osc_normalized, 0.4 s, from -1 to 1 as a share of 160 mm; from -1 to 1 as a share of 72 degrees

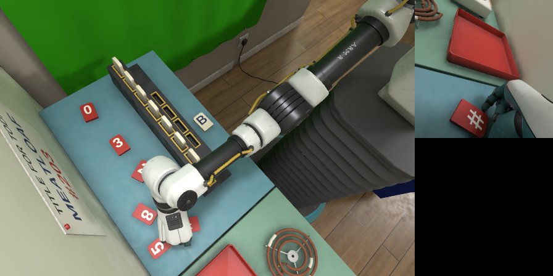R 624 -142 15, -3 2 -100, 43 90 0, 31, tips 15 15 125, 15 78 126, 7 43 74, -10 41 66, -21 39 59. Base. Camera 651 -127 738, -32 -22 -92, -76 64 11

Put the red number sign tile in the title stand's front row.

[0.005, 0.002, -0.002, 0.000, 0.000, 0.000, 0.40, -0.001, 0.017, 0.000, 0.000, -0.016, 0.000, 0.000, 0.000, 0.000, 0.000, 0.000, 0.000, 0.000, 0.000, 0.000, 0.000, 0.000, 0.000]
